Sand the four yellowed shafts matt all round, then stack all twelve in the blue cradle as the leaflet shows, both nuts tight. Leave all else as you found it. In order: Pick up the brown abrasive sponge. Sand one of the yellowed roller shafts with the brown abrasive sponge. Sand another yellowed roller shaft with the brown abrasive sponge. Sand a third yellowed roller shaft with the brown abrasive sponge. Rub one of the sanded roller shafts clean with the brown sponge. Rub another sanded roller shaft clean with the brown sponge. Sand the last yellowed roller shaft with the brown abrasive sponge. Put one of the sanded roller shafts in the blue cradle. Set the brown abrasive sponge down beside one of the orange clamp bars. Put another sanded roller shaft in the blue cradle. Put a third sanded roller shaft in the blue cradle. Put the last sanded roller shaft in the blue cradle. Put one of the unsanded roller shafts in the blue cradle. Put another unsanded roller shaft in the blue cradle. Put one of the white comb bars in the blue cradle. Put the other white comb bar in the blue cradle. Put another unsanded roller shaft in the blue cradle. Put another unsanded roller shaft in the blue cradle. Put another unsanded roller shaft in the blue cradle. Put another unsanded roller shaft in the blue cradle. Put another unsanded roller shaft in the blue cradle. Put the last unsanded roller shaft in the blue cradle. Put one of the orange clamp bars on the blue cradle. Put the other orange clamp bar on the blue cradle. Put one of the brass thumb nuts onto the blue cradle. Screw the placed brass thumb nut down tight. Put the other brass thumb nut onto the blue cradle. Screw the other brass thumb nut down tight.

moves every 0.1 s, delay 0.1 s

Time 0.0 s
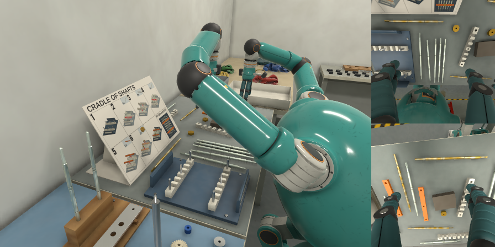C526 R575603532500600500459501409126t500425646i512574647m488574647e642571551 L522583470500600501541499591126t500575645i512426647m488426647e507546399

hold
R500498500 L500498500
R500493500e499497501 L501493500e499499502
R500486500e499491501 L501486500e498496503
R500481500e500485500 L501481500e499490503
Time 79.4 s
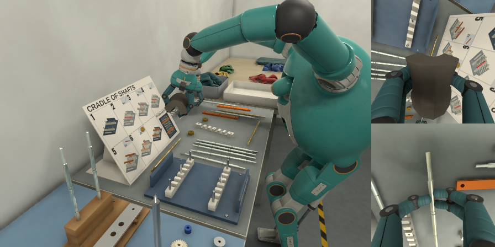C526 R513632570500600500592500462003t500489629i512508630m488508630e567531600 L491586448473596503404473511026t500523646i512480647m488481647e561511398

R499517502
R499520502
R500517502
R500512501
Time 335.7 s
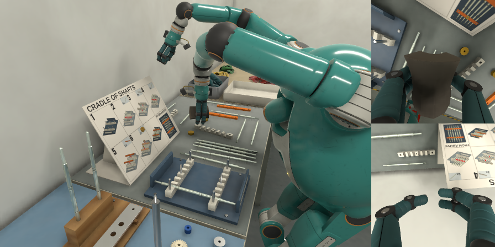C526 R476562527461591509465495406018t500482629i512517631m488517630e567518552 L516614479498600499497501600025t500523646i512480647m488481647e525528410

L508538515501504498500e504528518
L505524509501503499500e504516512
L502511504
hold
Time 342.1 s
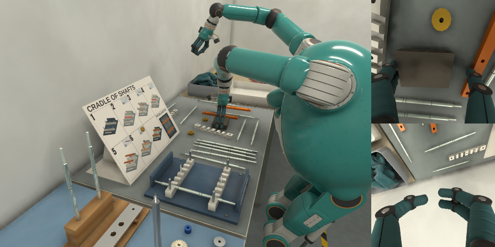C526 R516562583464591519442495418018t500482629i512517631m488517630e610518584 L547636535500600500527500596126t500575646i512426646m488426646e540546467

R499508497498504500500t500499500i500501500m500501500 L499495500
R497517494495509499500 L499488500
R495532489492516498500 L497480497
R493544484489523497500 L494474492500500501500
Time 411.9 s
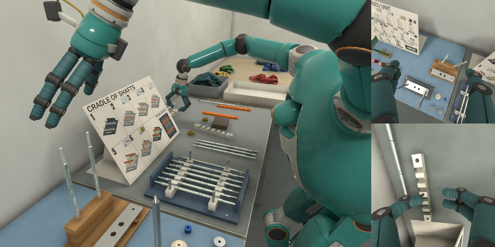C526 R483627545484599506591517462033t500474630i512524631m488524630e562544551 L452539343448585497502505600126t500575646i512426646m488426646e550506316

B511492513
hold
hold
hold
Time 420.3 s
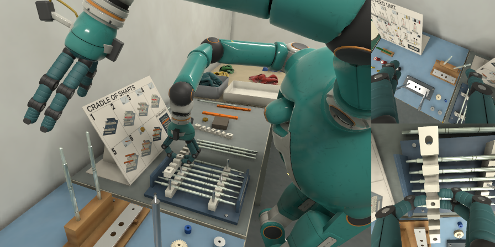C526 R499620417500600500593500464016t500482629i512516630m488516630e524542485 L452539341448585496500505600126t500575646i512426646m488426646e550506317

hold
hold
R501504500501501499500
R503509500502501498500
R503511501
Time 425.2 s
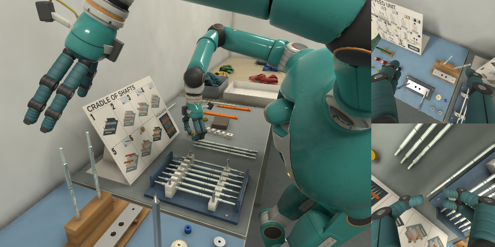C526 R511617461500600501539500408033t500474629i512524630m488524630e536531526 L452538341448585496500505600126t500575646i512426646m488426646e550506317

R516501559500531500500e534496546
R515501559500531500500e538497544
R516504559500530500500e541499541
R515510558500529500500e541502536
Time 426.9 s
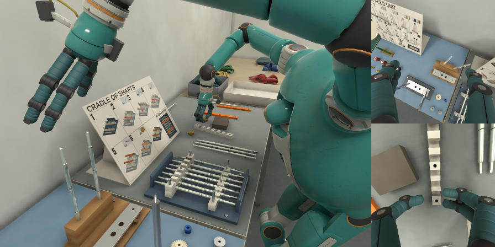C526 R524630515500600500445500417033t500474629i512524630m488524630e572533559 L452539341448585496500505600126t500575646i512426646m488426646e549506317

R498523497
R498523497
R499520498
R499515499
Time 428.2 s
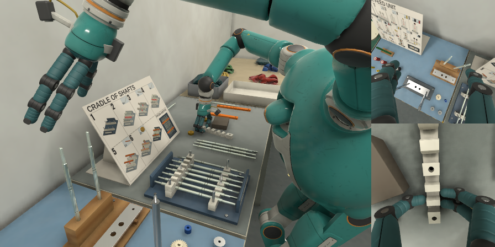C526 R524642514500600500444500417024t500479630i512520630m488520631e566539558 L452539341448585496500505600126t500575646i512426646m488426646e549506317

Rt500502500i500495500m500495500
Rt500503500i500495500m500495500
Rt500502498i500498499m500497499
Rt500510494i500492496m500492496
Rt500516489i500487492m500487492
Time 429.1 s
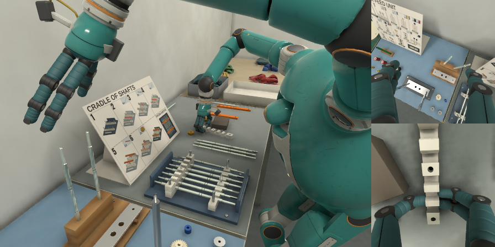C526 R524642514500600500444500417016t500482629i512515630m488515630e566539558 L452539341448585496500505600126t500575646i512426646m488426646e550506317

hold
R500497500
R500493500
R500484499e503489499
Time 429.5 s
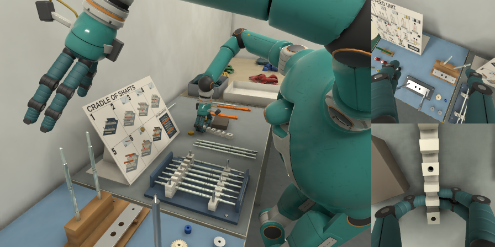C526 R524641514500600500444500417016t500482629i512515630m488515630e567538558 L452539341448585496500505600126t500575646i512426646m488426646e549506317

R500474495500502500500e506486500
R501463482500507500500e504485499
R504457468499512500500e499484495
R504453459499516500500e493482492
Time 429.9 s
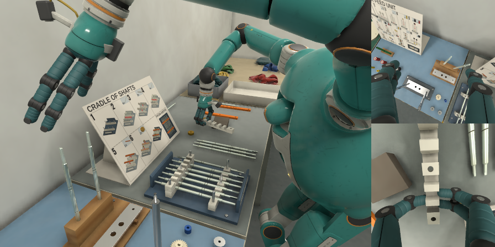C526 R524628509500600500439500421016t500482629i512515630m488515630e568533558 L452539341448585496500505600126t500575646i512426646m488426646e550506317

R504452455500517499500e485480487
R506461452500519498500e477484482
R505468448499520500500e473483476
R506481443499522500500e465485468
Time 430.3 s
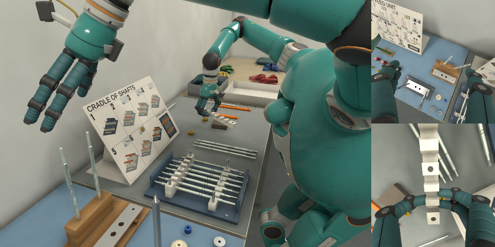C526 R527610490500600500420500440016t500482629i512515630m488515630e563526552 L452539341448585496500505600126t500575646i512426646m488426646e550506317

R506490438499524500500
R507497436499525499500
R507499435499526499500
R507501435499526500500e464495440
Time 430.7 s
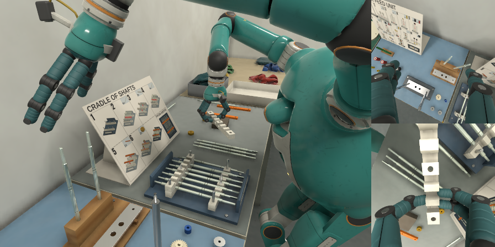C526 R531606460500600501403500476016t500482629i512515630m488515630e541521529 L452539341448585496500505600126t500575646i512426646m488426646e550506317

R507504435499526500500e470494438
R507510438499525500500e475501437
R507517440499523500500e479509439
R506524444499522500500e484514440
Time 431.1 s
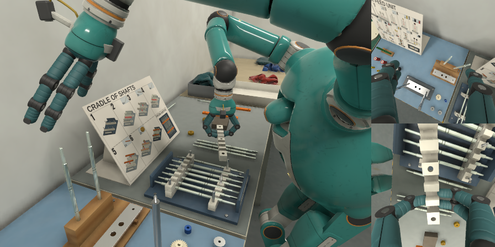C526 R534609436500600501400500509016t500482629i512515630m488515630e532519507 L452539341448585496500505600126t500575646i512426646m488426646e550506317

R505525449499521501500
R504521462499515501500
R503514476499509501500
R501506490499505500500t500518489i500484490
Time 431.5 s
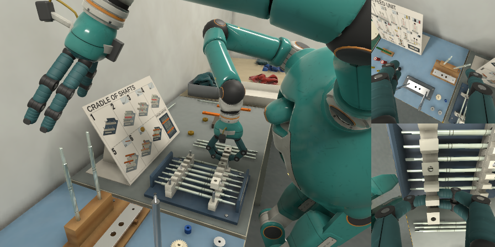C526 R536619415500600501407500536016t500482629i512515630m488515630e527527482 L452539341448585496500505600126t500575646i512426646m488426646e550506317

R500502497
hold
hold
hold
R500501505498500501500
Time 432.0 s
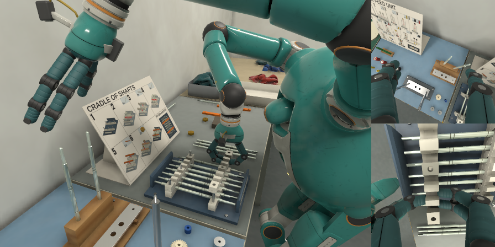C526 R537620414500600500407500537016t500482629i512515630m488515630e527528481 L452539341448585496500505600126t500575646i512426646m488426646e550506317

R500503509497499501500
R500503507
hold
hold
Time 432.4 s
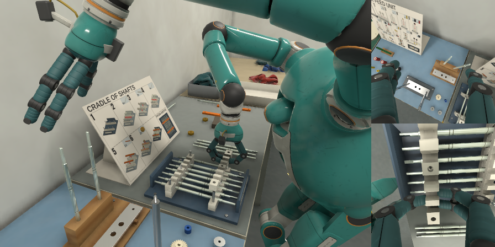C526 R536621417500600498407501537016t500482629i512515630m488515630e527528484 L452539342448585496500505600126t500575646i512426646m488426646e550506317

hold
hold
hold
hold
R500504500
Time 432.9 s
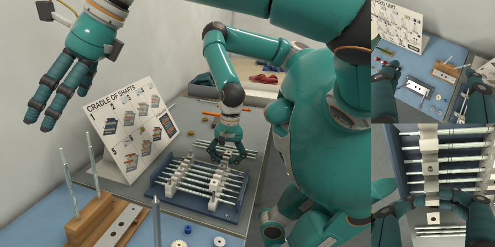C526 R536621417500600498407500537016t500482629i512515630m488515630e527528484 L452539341448585496500505600126t500575646i512426646m488426646e550506317

R501508500
R501509500
R500508500
R500506501
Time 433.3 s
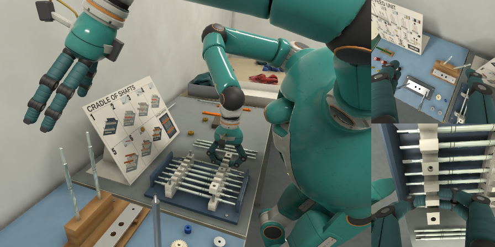C526 R537624417500600498407501537016t500482629i512515630m488515630e526530484 L452539341448585496500505600126t500575646i512426646m488426646e550506317

R500504500
hold
hold
hold
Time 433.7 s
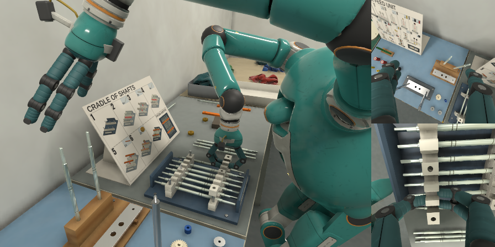C526 R537625417500600498407501537016t500482629i512515630m488515630e526531483 L452539341448585496500505600126t500575646i512426646m488426646e550506317

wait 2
R500502501
R500504501
R500509501
R500513501501500500500
R500514501e499506494
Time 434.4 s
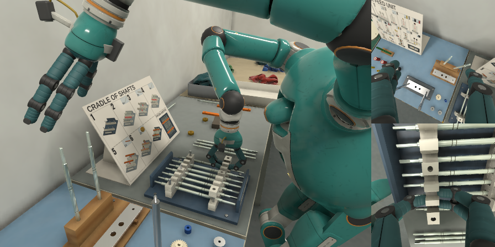C526 R537627417500600498407501537016t500482629i512515630m488515630e526532483 L452539341448585496500505600126t500575646i512426646m488426646e550506317

R500512501
R500509501
R500506501
hold
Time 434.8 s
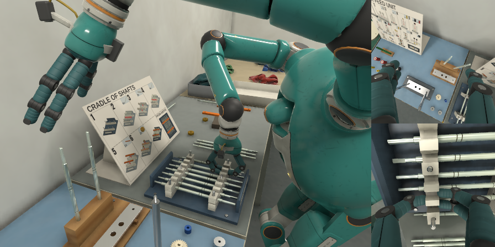C526 R537632417500600498407500537016t500482629i512515630m488515630e525535481 L452539341448585496500505600126t500575646i512426646m488426646e550506317

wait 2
R500501501t500509495i500491495m500491496
Rt500500501i500499500m500499500
Rt500498500i500501500m500501500
Rt500497500i500503500m500503500
Rt500497500i500504500m500504500
Rt500495500i500507500m500507500
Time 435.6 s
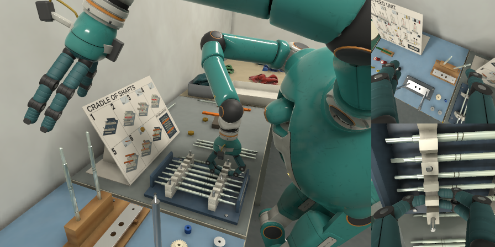C526 R537633417500600498407500537020t500479629i512517631m488517631e525535481 L452539341448585496500505600126t500575646i512426646m488426646e550506317

Rm500507500
Rt500498500i500504500m500506500
Rm500505500
hold
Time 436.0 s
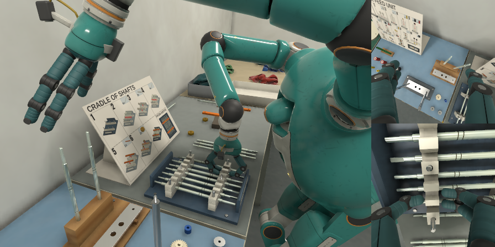C526 R537633417500600498407500537031t500475629i512523631m488524630e525535481 L452539341448585496500505600126t500575646i512426646m488426646e550506317

hold
Rm500501501
Rm500499501
Rm500498500
Rm500497500
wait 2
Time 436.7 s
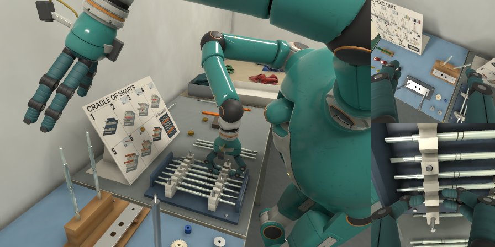C526 R537633417500600498407500537031t500475629i512523631m488523630e525535481 L452539341448585496500505600126t500575646i512426646m488426646e550506317

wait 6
Rm500501500
R500497500 L503500504t500491500i500509500m500509500
R500490500 L508500510499501499500t500488500i500513500m500512500
R500479500 L517500522497501497500t500489500i500512500m500512500
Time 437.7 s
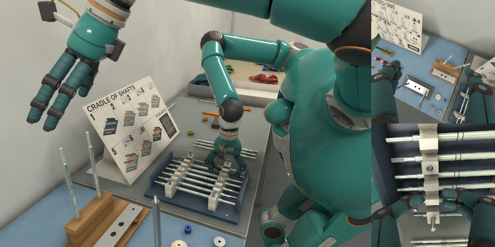C526 R537631417500600498407500537031t500476629i512523631m488524630e525534482 L453539343449586495500505600117t500568646i512434647m488434647e550505317

R500468500 L526500536496502496500t500491500i500511500m500511500
R494464508 L533499546496503495500t500493500i500512500m500511500
R485467523500500501500e507475529 L537499549495503494500t500494500i500512500m500511500
R477473537501500503500 L538500550495503494500t500494499i500510500m500510500e494489515
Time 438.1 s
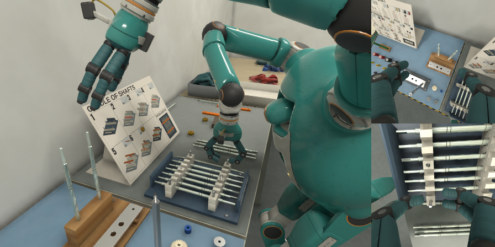C526 R533617421499600498407499537031t500476629i512523631m488524630e527525489 L467539361454588492504512599094t500558646i512448647m488447647e550501320

R471478547501500504500 L538500551495503494500t500493499i500505500m500504500e492488519
R468481551501500504500 L537500551495503493500t500493500i500503500m500504500e489489522
R466481553501500504500 L538499551495504493500t500499500m500501500e488489526
R466482553501500505500 L538500551496504493500t500495501i500509500m500509500e489487530
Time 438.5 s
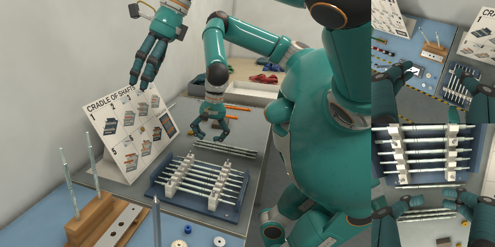C526 R519608442492600499407493536031t500476629i512523631m488524630e534518511 L483538384462591487511519598082t500551646i512453647m488452647e546496330

R467483553501500505500 L537500550496503494500t500499500i500501500m500502500e492484534
R467481552502500505500 L537498550496503494500t500496500i500502500m500502500e494482539
R468482553502501504500 L538500550496503493500i500497500m500497500e494484542
R467482553502501505500 L538501550496503493500m500498500e495486544
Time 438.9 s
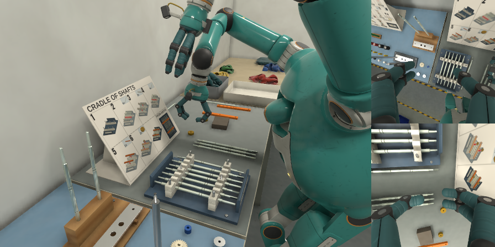C526 R505601465486599500408486537031t500476629i512523631m488524630e543517529 L500539406469594482517524596076t500549646i512456647m488455647e543489346

R466482552501500505500 L537502550496504494500i500498500e496488546
R467482552501500505500 L534508546496503494500e497492545
R467482553502500505500 L530517542497503494500e497496541
R468483552502500505500 L526528536498503495500
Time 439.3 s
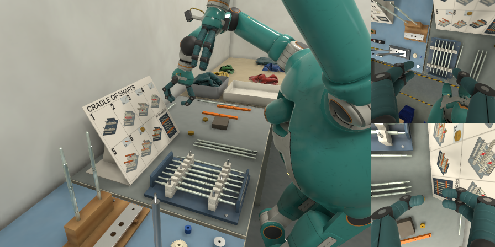C526 R490593488478598502409479536031t500476629i512523631m488524630e552517540 L515543426477595478524528593077t500548646i512454647m488454647e541485365

R469482549501500505500 L522538530498502496500
R474486541501500504500 L519548525498502497500
R482490529 L517554522499501497500
R490494516501500502500 L516557520499501497500e488518530
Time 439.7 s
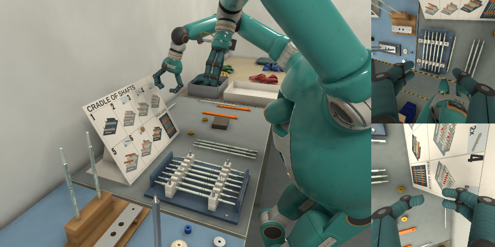C526 R478587505474596502410475536031t500476629i512523631m488524630e556519544 L524562438481595475528530591077t500548646i512454647m488454647e537490379

L515558520499502497500e490519533
L515557520499502497500
L515557520499501497500
L515559520499501497500
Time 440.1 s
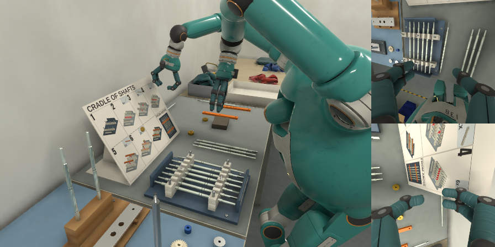C526 R477586506472596503411473536031t500476629i512523631m488524630e556519545 L530584446484595473531530590077t500548646i512454647m488454647e533497391

L515558521500502498500
L516556520500502498500e498534536
L515554519499501498500e502533534
R500500500 L512544516499501498500
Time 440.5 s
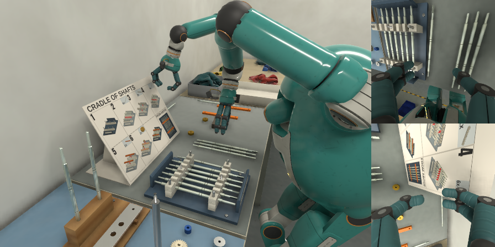C526 R477586506472596503411473536031t500476629i512523631m488524630e556519544 L537612455487595471534531589077t500548646i512454647m488454647e531516411

L509531511
L504516506501501499500
L502507502
hold
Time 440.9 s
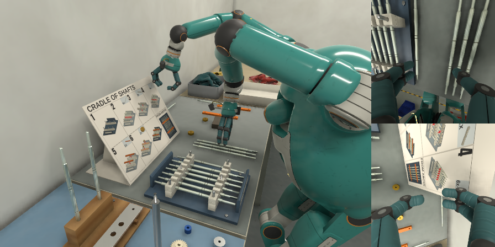C526 R477586506472596503411473536031t500476629i512523631m488524630e556519545 L539621459489595471536531588077t500548646i512454647m488454647e531522416

hold
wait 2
L499503500
L497509501
L495517501
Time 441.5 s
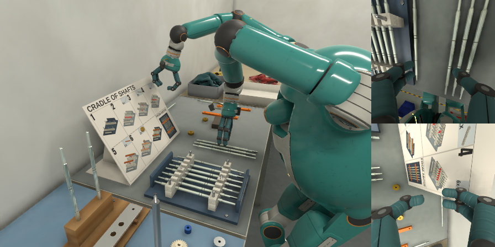C526 R477586506472596503411473536031t500476629i512523631m488524630e556519545 L539622459489595472536530588077t500548646i512454647m488454647e531524416

L495522501
L496520501
L498516500
L498511497
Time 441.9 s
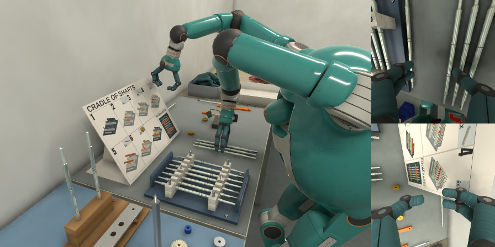C526 R477586506472596503411473536031t500476629i512523631m488524630e556519545 L537631459489595472536531588077t500548646i512454647m488454647e530530418

L498507494
L496503490
L494501487
L493501485t500499500
